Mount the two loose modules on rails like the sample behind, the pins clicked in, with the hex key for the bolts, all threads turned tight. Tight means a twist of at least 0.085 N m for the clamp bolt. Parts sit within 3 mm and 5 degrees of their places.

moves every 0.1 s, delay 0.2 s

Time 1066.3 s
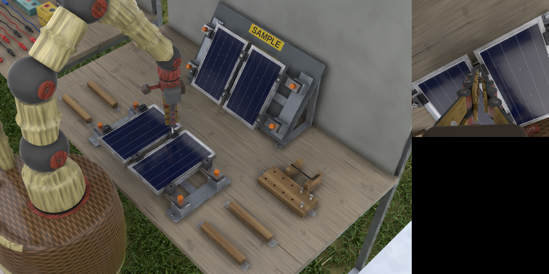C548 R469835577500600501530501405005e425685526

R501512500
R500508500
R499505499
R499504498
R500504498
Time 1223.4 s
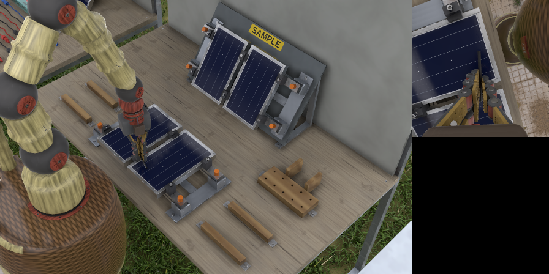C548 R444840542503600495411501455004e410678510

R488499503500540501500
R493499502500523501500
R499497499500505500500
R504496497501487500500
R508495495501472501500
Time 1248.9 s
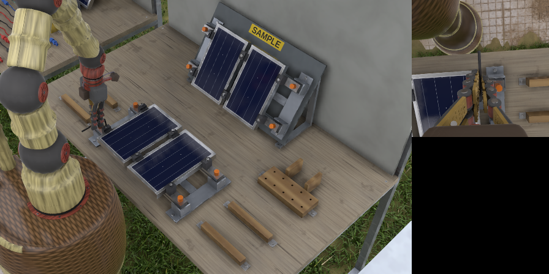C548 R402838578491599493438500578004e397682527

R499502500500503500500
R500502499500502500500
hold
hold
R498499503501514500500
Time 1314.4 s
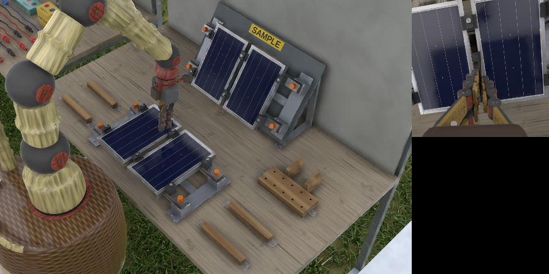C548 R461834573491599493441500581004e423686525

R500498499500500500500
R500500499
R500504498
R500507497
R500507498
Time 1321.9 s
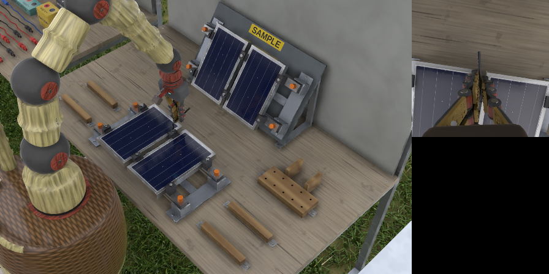C548 R475836584509599512581500441004e425686527

R484498499501450501500
R484498495501447501500
R484498492501444500500
R485499489500443500500
R487499486500442500500
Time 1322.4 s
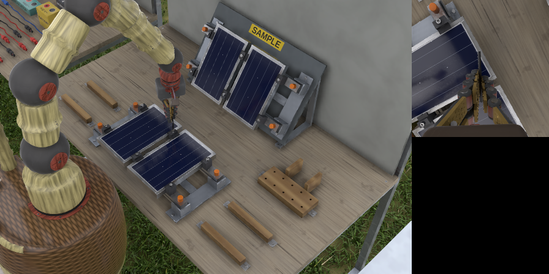C548 R467836586496599514596500527004e425687527

R491499484500441500500
R495500483500447501500
R498500486500459501500
R499501491500474500500
R500501496
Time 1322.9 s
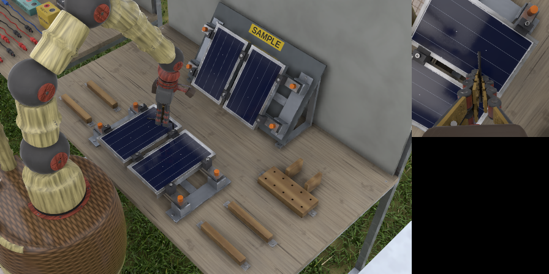C548 R460837579485599502514500599004e426689527

R499501499500501500500
R500501500501505500500
R500501499501504500500
hold
R500499499500501500500
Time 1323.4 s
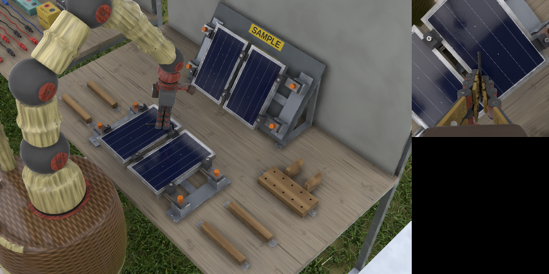C548 R460838577485599499494500600004e426689528

hold
hold
R500498503500515500500
R501498508500531500500
R504498512500544500500
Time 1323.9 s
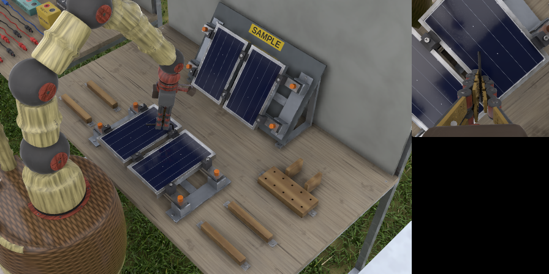C548 R460839577485599499496500600004e426690528

R507498513500553499500
R511498512500557499500
R514498510500558499500
R516498506500556500500
R516498503500554499500
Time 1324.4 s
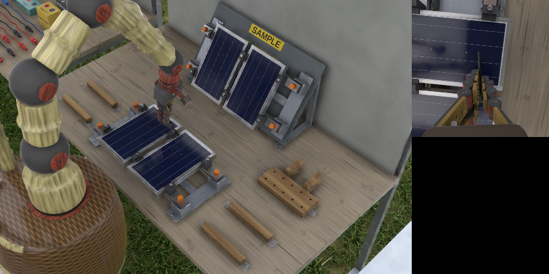C548 R462839584488599509563500577004e426689528

R516498499500551499500
R515498496500548499500
R514498494500546500500
R512498491499545500500
R511498490499545500500
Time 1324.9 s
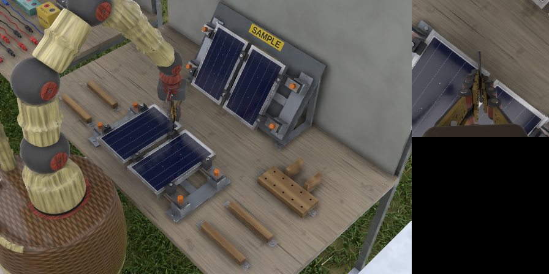C548 R471839586503599515598500478004e426688528

R509498488499545500500
R507498486499546500500
R505498484499547500500
R503498483499549500500
R500498482499551500500
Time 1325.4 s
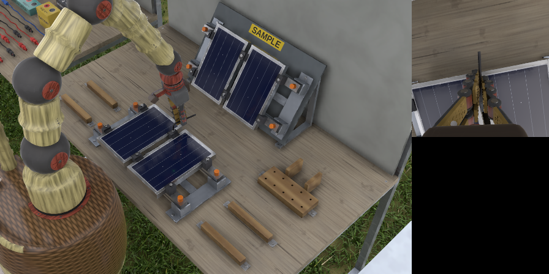C548 R477839582513599508548501412004e426687528

R497498482499552500500
R493498482499554500500
R490498483499556501500
R487499485499558501500
R484499488499558501500
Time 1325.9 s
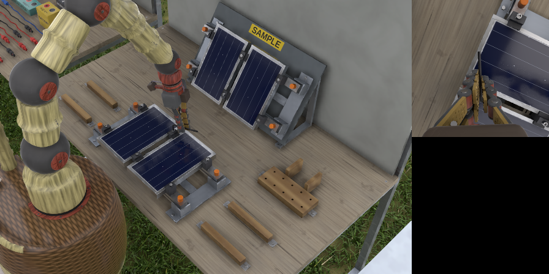C548 R477839573514599494456501410004e425688528

R482498492499558500500
R481499496500558500500
R482499500500557500500
R485499502500548501500
R490499503500536501500
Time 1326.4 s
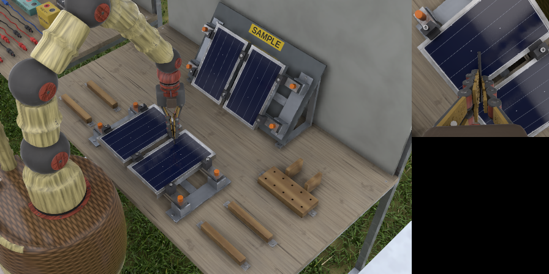C548 R469839568501599485400501498004e425689528

R495498501
R500496498500499501500
R505495496500482501500
R509494494500469500500
R513495495501457500500
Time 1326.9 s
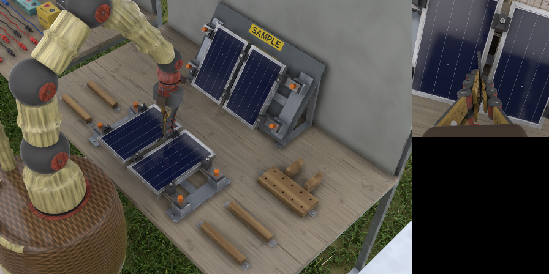C548 R465838570493599487412500547004e425689528

R516496498501447500500
R518497501500443500500
R517498505500442499500
R515499508501442500500
R512498511501442500500
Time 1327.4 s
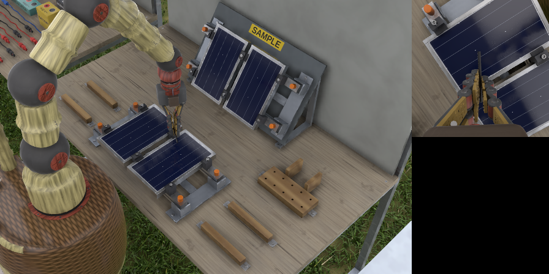C548 R472837569504599486406499466004e425688528

R510498513501443500500
R507498514501444500500
R503498514501446500500
R499498514501449500500
R497498514500451500500
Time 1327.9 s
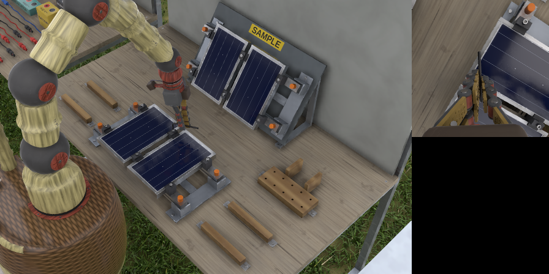C548 R478837576514599498485500401004e425687527

R494499512500453500500
R492499511501453500500
R490498509501453500500
R488498506501453501500
R487498505500453501500
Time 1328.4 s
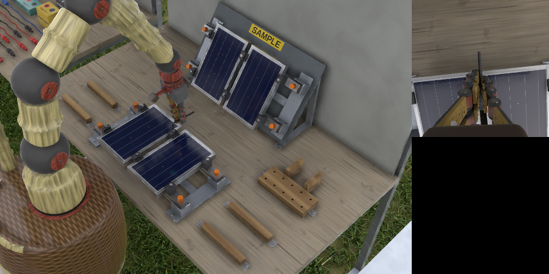C548 R476837584511599510569500428004e425686528

R486498503500452500500
R485498501501451500500
R484498497501449500500
R484498494500446500500
R484498490500443501500
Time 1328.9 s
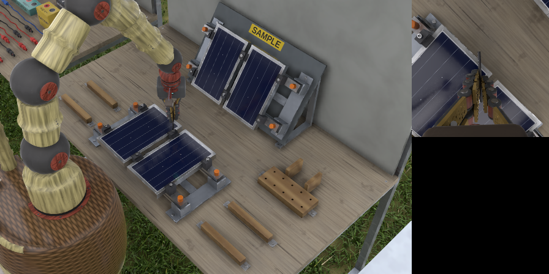C548 R469837587499599515600500509004e425687527

R486499487500442501500
R490500485501442500500
R493500483501443500500
R495500484500453500500
R498500488500466500500
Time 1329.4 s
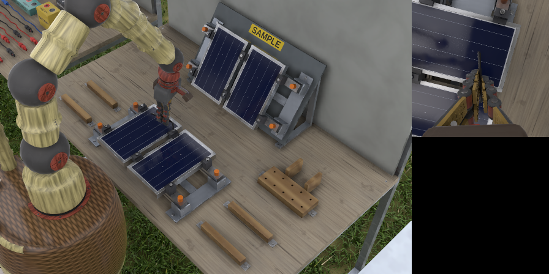C548 R461837582487599506542500591004e425688527

R500500493500482500500
R501501498500496500500
R500501500500503500500
R500501500500505500500
R500501499500504500500
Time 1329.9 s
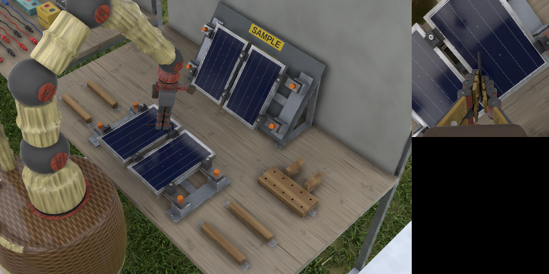C548 R460838577485599499491500600004e426689528

hold
hold
hold
hold
R500498503500515500500
R501498508500531500500
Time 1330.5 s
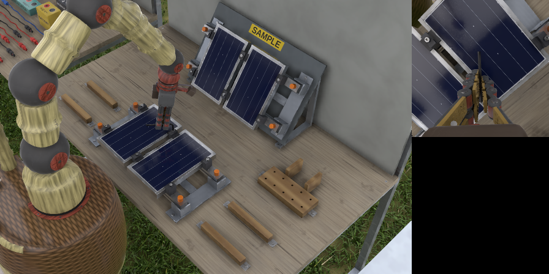C548 R460839577485599499496500600004e426690528

R504498512500544500500
R507499514500553499500
R511499513500557499500
R514498510500558499500
R516498506501556500500
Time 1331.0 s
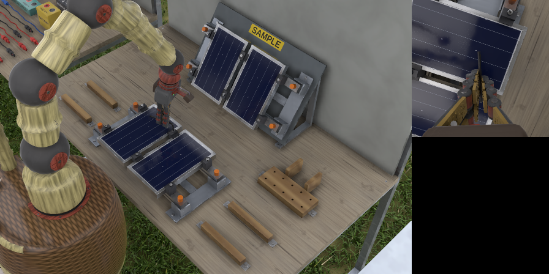C548 R462839583487599507554501584004e426689528

R516498503500554499500e499501500
R516498499500551499500
R515498496500548499500
R514498494500546499500
R513499491499545500500
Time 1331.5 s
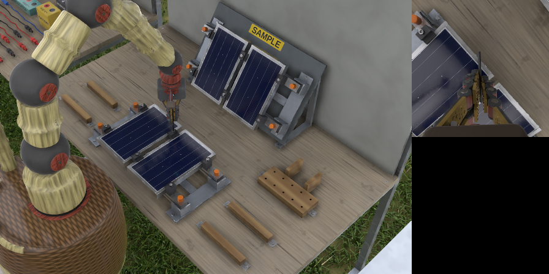C548 R470839587500599515600500497004e426689527

R511499490499545500500
R509498488499545500500
R507498486499545499500
R505498485500546499500
R503498483500548500500
